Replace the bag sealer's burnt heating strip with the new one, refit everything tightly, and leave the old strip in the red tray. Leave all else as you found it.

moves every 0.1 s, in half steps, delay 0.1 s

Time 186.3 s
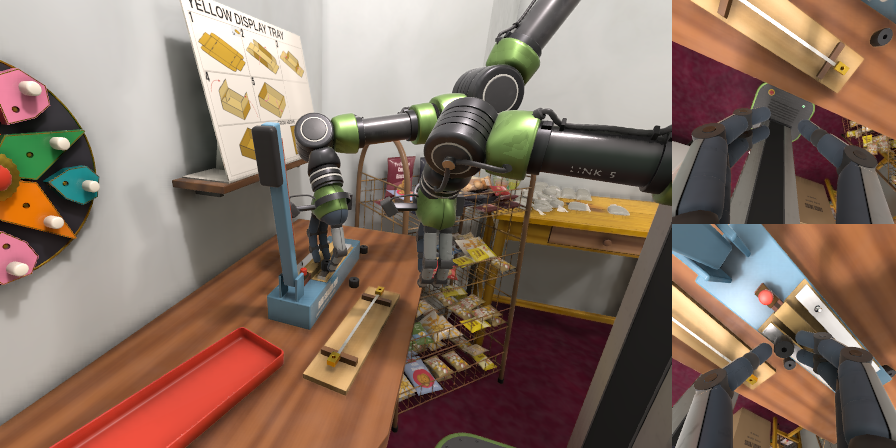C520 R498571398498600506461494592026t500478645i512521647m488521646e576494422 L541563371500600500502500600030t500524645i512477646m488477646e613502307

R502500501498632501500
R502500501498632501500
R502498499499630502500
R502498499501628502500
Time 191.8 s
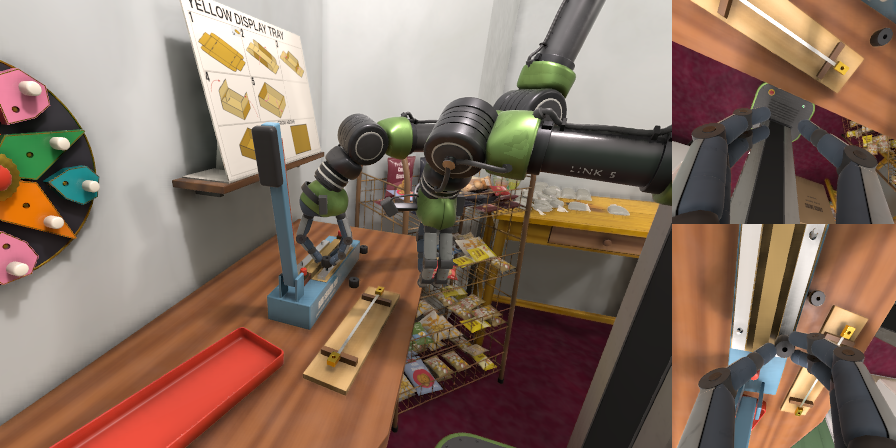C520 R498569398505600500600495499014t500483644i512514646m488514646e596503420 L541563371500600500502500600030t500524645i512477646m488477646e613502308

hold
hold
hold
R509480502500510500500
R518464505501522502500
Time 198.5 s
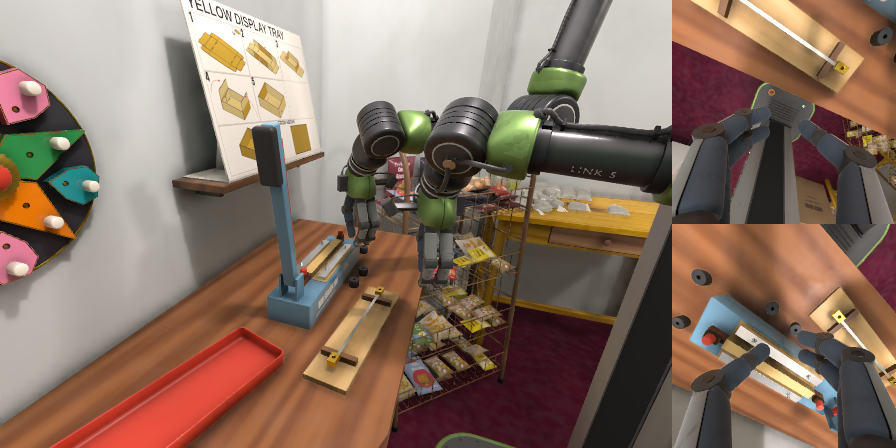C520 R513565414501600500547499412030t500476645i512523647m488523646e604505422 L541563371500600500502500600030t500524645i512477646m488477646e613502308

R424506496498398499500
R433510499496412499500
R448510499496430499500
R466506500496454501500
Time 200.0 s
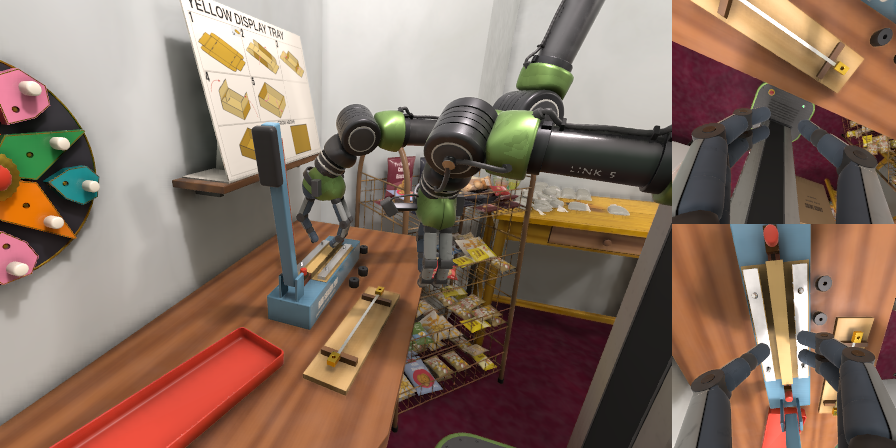C520 R497566413503600499594497465030t500476645i512523647m488523646e597503423 L541563371500600500502500600030t500524645i512477646m488477646e613502308

R502506501t500501500i500498500m500499500
R502516501t500509500i500490500m500491500
R503522503t500511500i500489500m500489500
R502520501t500506500i500499499m500496500
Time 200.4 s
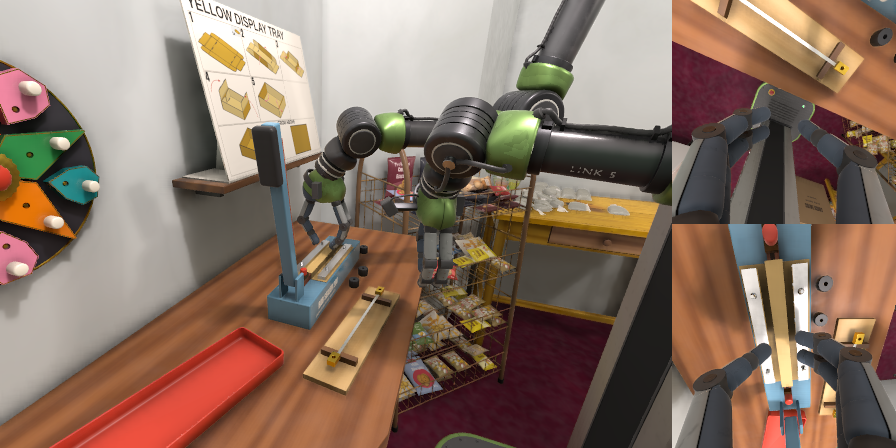C520 R497568413503600499594497465022t500480645i512518647m488519646e596503423 L541563371500600500502500600030t500524645i512477646m488477646e613502308

R502516501t500508497i500493497m500493498
R502512499t500502500i500497500m500497500
Rt500509497i500492498m500493498
Rt500518491i500485494m500485494
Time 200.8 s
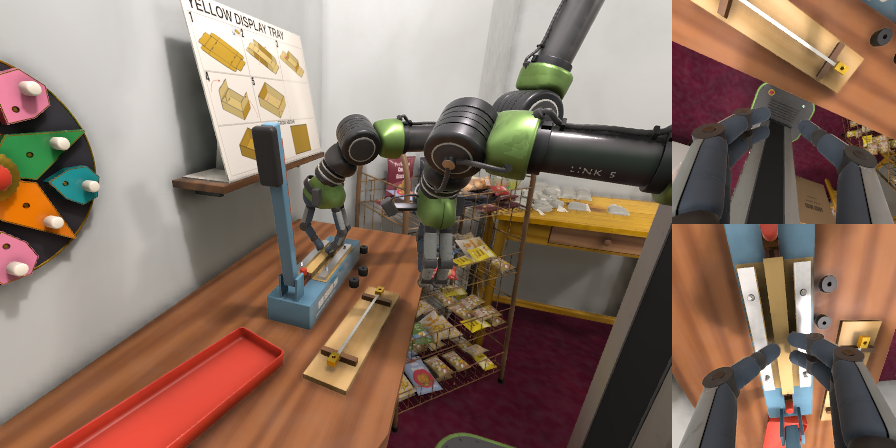C520 R497571413503600499594497465008t500487644i512512646m488512646e596503423 L541563371500600500502500600030t500524645i512477646m488477646e613502308

Rt500499502i500500501m500500501
Rt500502499i500497499m500497499
Rt500490505i500507503m500506503
Rt500495503i500504502
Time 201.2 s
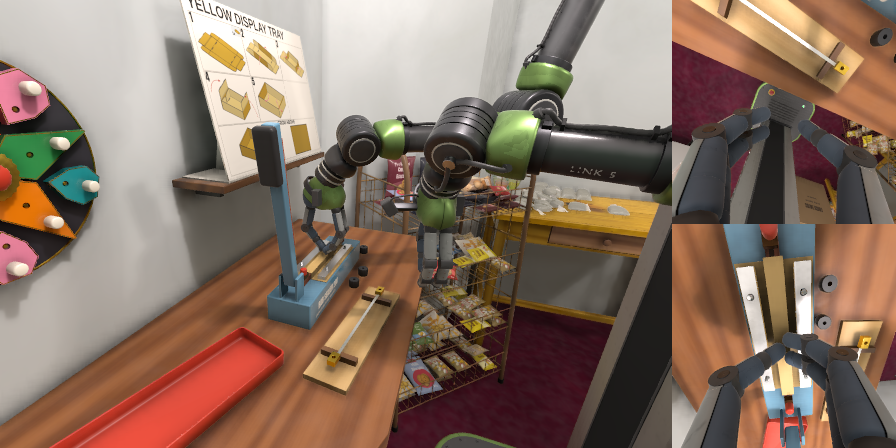C520 R497571413503600499594497465000t500493643i512507644m488507644e596503423 L541563371500600500502500600030t500524645i512477646m488477646e613502308

R502500501
R502502501t500498501
R502506501
R502508499
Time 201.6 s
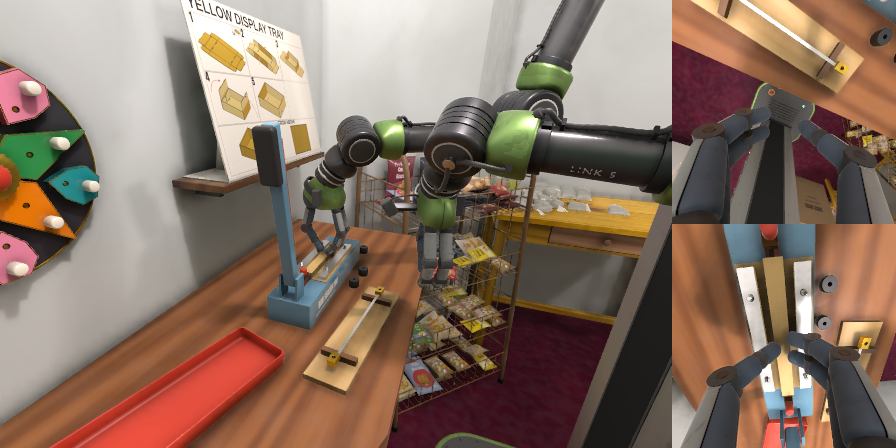C520 R497571413503600499594497465006t500488646i512511646m488511646e596503423 L541563371500600500502500600030t500524645i512477646m488477646e613502308

R502510499
R502510499
R502510499
R502498499
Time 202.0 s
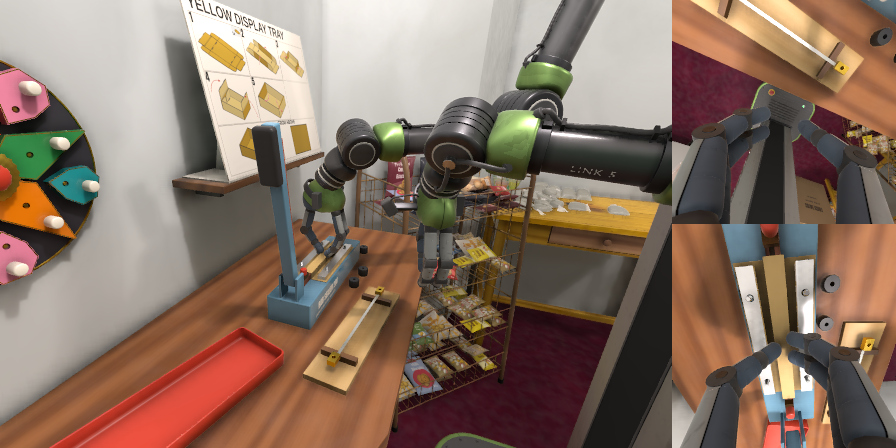C520 R497573413503600499594497465005t500489645i512511646m488511646e596503423 L541563371500600500502500600030t500524645i512477646m488477646e613502308

hold
hold
Rt500499501
R504498501
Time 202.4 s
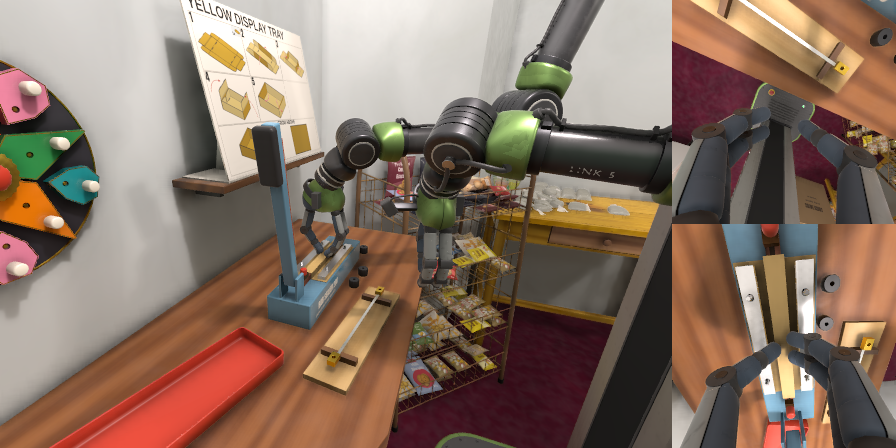C520 R497573413503600499594497465006t500488645i512511647m488511646e596503423 L541563371500600500502500600030t500524645i512477646m488477646e613502308

Rt500499501
R504500501t500499501
R502502499
R499502498
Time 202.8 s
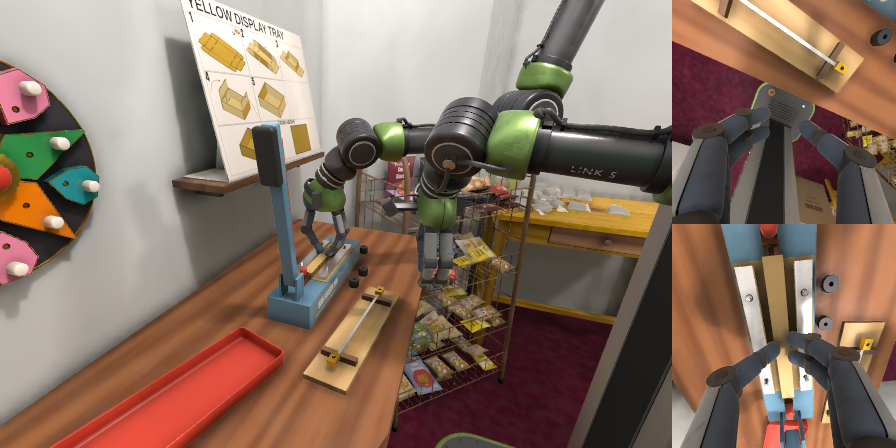C520 R497572413503600499594497465007t500487646i512511647m488511646e596503423 L541563371500600500502500600030t500524645i512477646m488477646e613502308

hold
Rt500499500
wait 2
Rt500505500i500495500m500496500
hold
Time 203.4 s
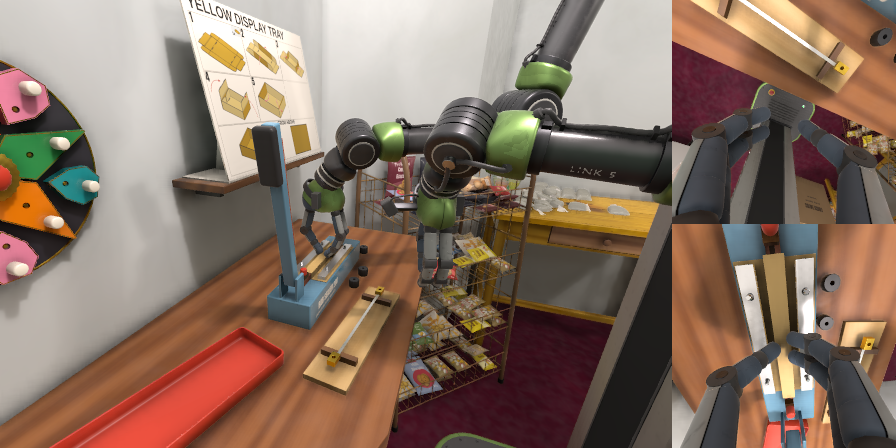C520 R497573413503600499594497465006t500488646i512511647m488511646e596503423 L541563371500600500502500600030t500524645i512477646m488477646e613502308

R502502499t500506500i500495500m500496500
Rt500502499i500498499m500499499
R502502499t500504497i500496497m500497498
Rt500507496i500493497m500494497
hold
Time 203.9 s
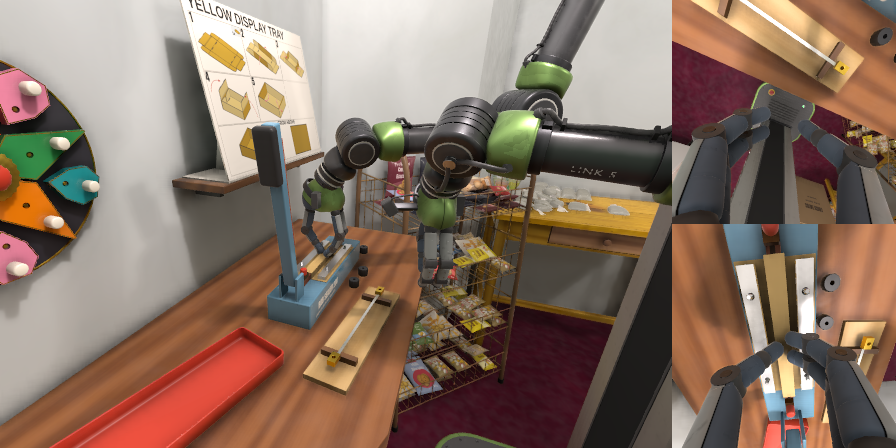C520 R497572413503600499594497465002t500491646i512510647m488510647e595503423 L541563371500600500502500600030t500524645i512477646m488477646e613502308

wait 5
R502498499
R502496499
R502492499
R502488501
R502484501
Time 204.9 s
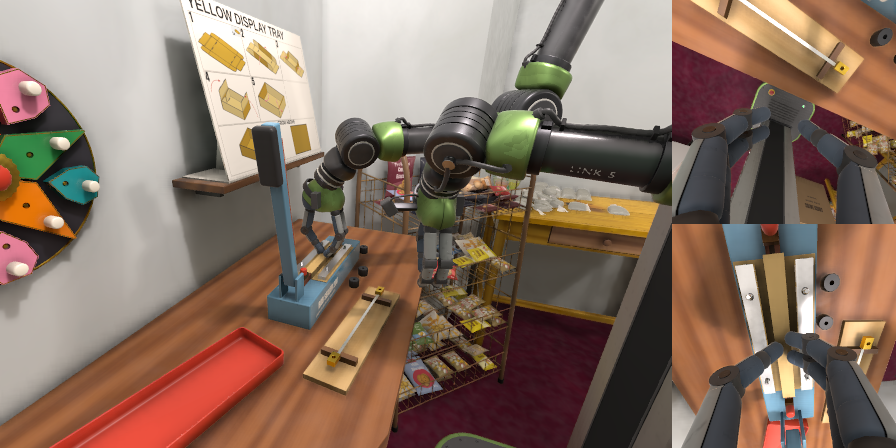C520 R497572413503600499594496465002t500491645i512510647m488510647e596503423 L541563371500600500502500600030t500524645i512477646m488477646e613502308

R502480501
R502478499
R502474499
R500476500
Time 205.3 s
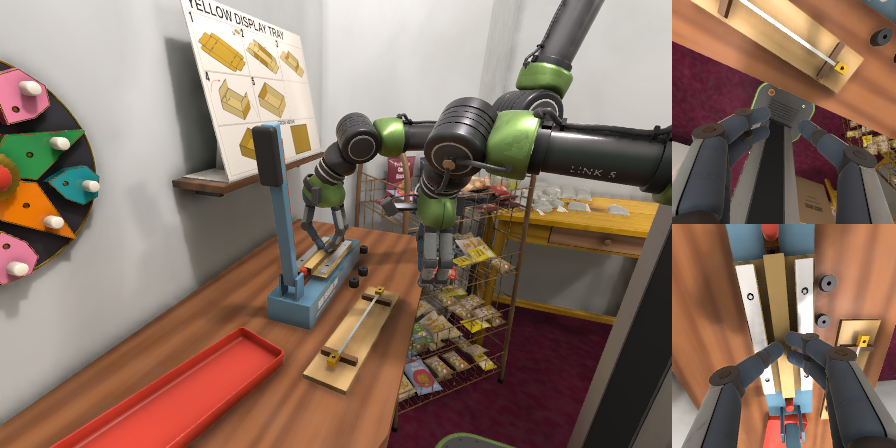C520 R497570413503600499594497465002t500491645i512510647m488510647e596503423 L541563371500600500502500600030t500524645i512477646m488477646e613502308

R502478499
hold
hold
hold
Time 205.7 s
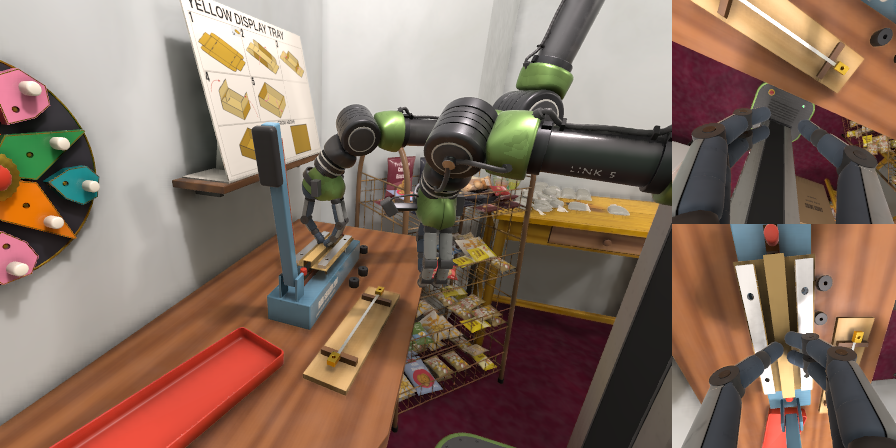C520 R497566413503600499594497465002t500491645i512510647m488510647e596503423 L541563371500600500502500600030t500524645i512477646m488477646e613502308

hold
R502486501
R504476501
R514468506
R530466510
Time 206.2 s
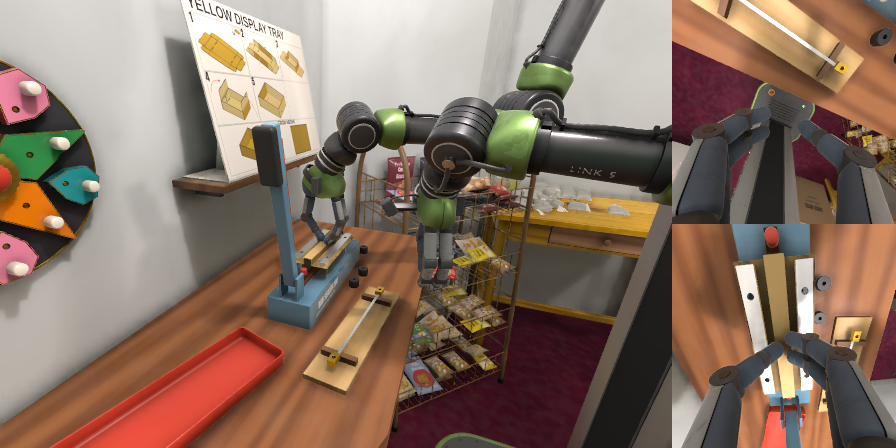C520 R497564413503600499594497465002t500491645i512510647m488510647e597503423 L541563371500600500502500600030t500524645i512477646m488477646e613502308

R549472517
R564480521
R574488526
R579494527
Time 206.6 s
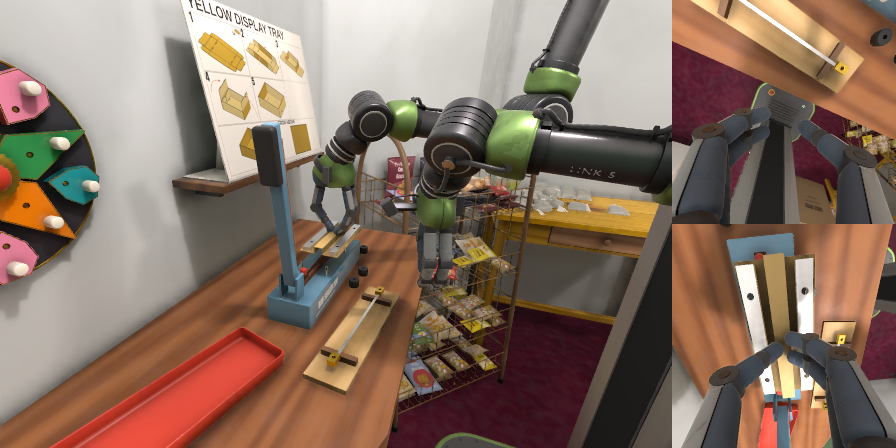C520 R503560415503600499594497465002t500491645i512510647m488510647e604505425 L541563371500600500502500600030t500524645i512477646m488477646e613502308

R582498530
R584504531
R583512534
R581522534500502500500
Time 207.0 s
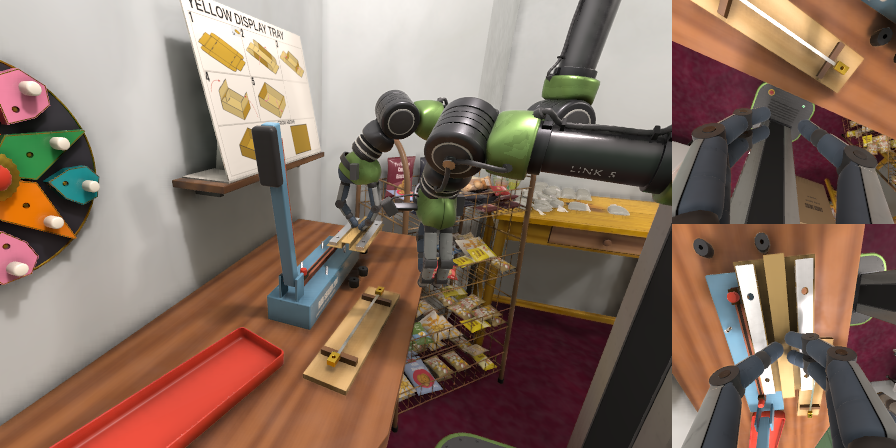C520 R517559420503600499594497465002t500491645i512510647m488510647e617507427 L541563371500600500502500600030t500524645i512477646m488477646e613502308

R577532534
R575540534
R570544533
R570546533
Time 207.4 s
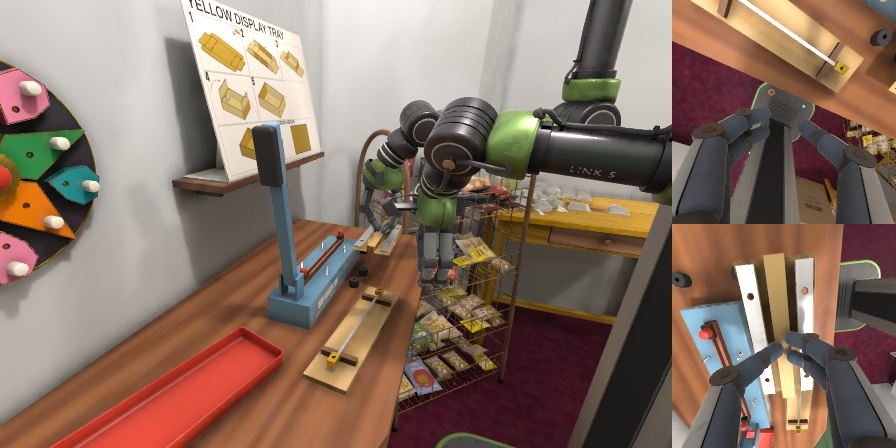C520 R530564426503600499593497464002t500491645i512510647m488510647e631507429 L541563371500600500502500600030t500524645i512477646m488477646e613502308

R566546533
R561546530
R547548524
R532548516
